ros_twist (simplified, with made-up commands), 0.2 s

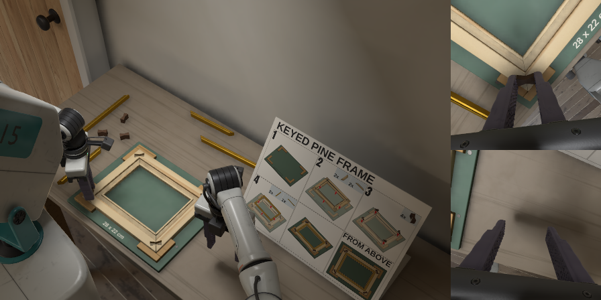R 450 -150 939, 0 0 -100, 32 -95 0, 64. L 320 252 898, 0 0 -100, -60 -80 0, 27. Base. Camera 0 -657 2071, 44 49 -75, 74 -68 -1

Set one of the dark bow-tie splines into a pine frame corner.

right_twist: {linear: {x: 0.000, y: 0.000, z: 0.000}, angular: {x: 0.00, y: 0.00, z: 0.00}}
right_gripper: {position: 0.064}
left_twist: {linear: {x: 0.001, y: -0.001, z: -0.017}, angular: {x: 0.00, y: 0.00, z: 0.00}}
left_gripper: {position: 0.000}
cmd_vel: {linear: {x: 0.000, y: 0.000}, angular: {z: 0.00}}
